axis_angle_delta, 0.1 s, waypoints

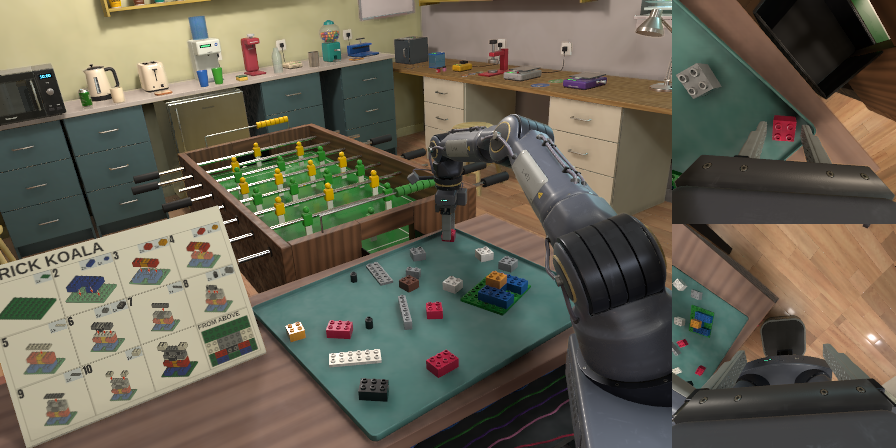R 376 -34 381, 0 0 -100, 0 -100 0, 110. L 630 468 29, -1 0 -100, 100 -7 -1, 48. Base. Camera -637 341 642, 86 29 -41, 28 -96 -10

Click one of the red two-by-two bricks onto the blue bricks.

right position: 0.0 -0.1 0.0; rotation: 0.73 -0.68 0.01 0.1
left position: 0.0 0.0 0.1; rotation: -0.03 0.04 -1.00 0.6; gripper: 0.8
base: 0.0 0.0 0.0
